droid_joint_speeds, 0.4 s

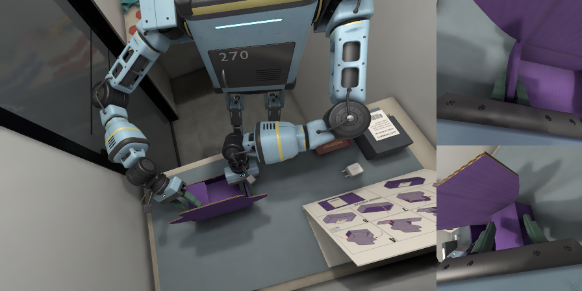R joints 64 52 -67 92 91 -41 19, 542 -202 96, 40 62 -67, 26 -78 -57, 55. L joints 77 5 -97 87 37 -89 107, 472 -16 33, 51 16 -84, 31 -95 1, 14. Torso joints 512. Base. Camera 601 33 798, -37 -20 -91, -7 98 -19

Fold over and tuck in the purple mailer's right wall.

[0.14, -0.06, -0.22, 0.22, -0.93, -0.16, 0.58, 0.56, 0.00, 0.00, 0.00, 0.00, 0.00, 0.00, 0.00, 0.88, 0.000, 0.000, 0.000, 0.000]
